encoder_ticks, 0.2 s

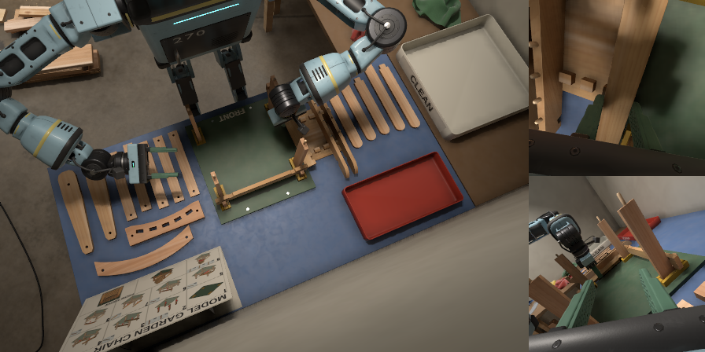R joints 79 79 -96 115 13 37 -114, 396 -220 150, 31 95 -9, 86 -32 -39, 60. L joints 109 33 -115 120 -100 81 90, 351 174 40, -10 21 -97, 2 -98 -22, 35. Torso joints 450. Base. Camera 782 -126 1112, -25 13 -96, 38 93 3
2944,2951,958,3361,2200,2473,754,60,3293,2427,736,3411,914,2966,3072,35,450,0,0,2048

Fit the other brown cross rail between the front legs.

2944,2951,958,3361,2200,2473,753,60,3328,2461,753,3446,946,2991,3061,25,450,0,0,2048
